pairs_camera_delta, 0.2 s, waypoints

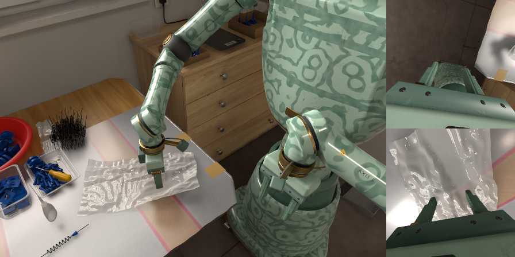R -108 141 822, 3 73 68, 16 67 -73, 70. L 192 176 622, -12 80 59, -60 -53 60, 60. Camera 1368, -3 -74 -67

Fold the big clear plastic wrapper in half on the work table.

R: position x=+28 y=-2 z=+4 rotation rx=+0.7 ry=+11.0 rz=+10.1 grip=+1 | L: position x=+0 y=+0 z=-1 rotation rx=+0.2 ry=+0.2 rz=-0.3
